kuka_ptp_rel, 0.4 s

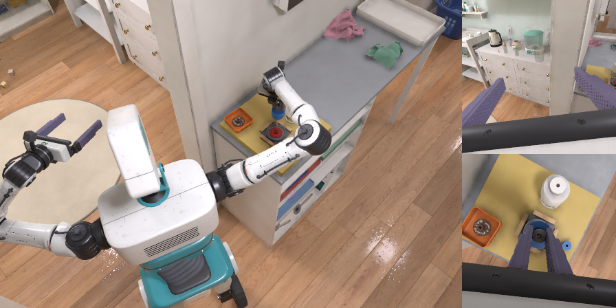R joints 26 133 -31 112 -70 66 53, 328 -576 230, 22 -26 -94, -78 -63 0, 23. L joints 84 59 -16 135 95 -80 -137, 373 133 477, 70 -66 -29, -66 -75 9, 128. Torso joints 365. Base. Camera -515 -32 1413, 51 -20 -84, -41 -91 -4

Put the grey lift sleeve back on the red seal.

R: PTP_REL {A1 -0.22, A2 -0.50, A3 -1.26, A4 0.96, A5 -1.29, A6 -1.58, A7 0.98}
R: GRIP(0.0)
L: PTP_REL {A1 -0.06, A2 0.04, A3 0.06, A4 0.01, A5 0.03, A6 0.02, A7 -0.03}
